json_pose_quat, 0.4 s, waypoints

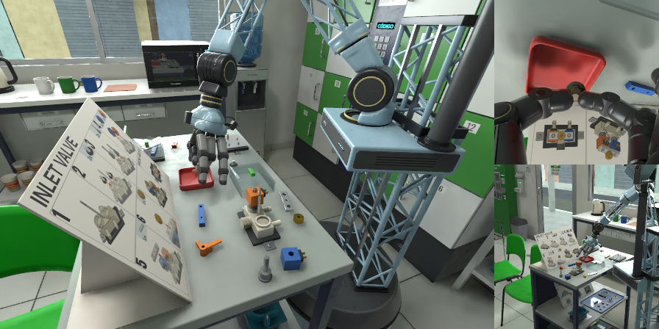R 603 225 58, 20 31 -93, -58 80 14, 5, tips 0 -16 158, 30 100 174, 0 12 159, -30 100 173. Camera 445 834 427, 2 -86 -50, -100 -4 2
{"arm": {"position": [0.603, 0.225, 0.058], "rotation": [0.141, -0.290, 0.939, 0.119], "gripper": 0.005, "thumb": [0.000, -0.016, 0.158], "index": [0.030, 0.100, 0.174], "middle": [0.000, 0.012, 0.159], "ring": [-0.030, 0.100, 0.173]}}

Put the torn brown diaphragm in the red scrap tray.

{"arm": {"position": [0.601, 0.225, 0.047], "rotation": [0.142, -0.289, 0.939, 0.120], "gripper": 0.000, "thumb": [0.000, -0.014, 0.156], "middle": [0.000, 0.008, 0.158]}}
